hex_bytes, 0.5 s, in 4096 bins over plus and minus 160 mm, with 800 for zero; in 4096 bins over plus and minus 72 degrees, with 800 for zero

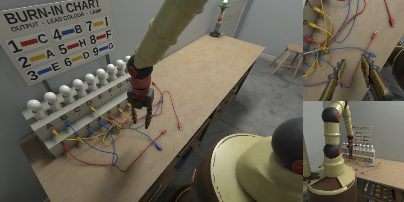R -32 536 421, -1 100 0, 97 1 -25, 44. Base. Camera 688, 2 70 72, 100 -2 0

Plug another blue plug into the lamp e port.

763B8CA678037FE330AB3800800800
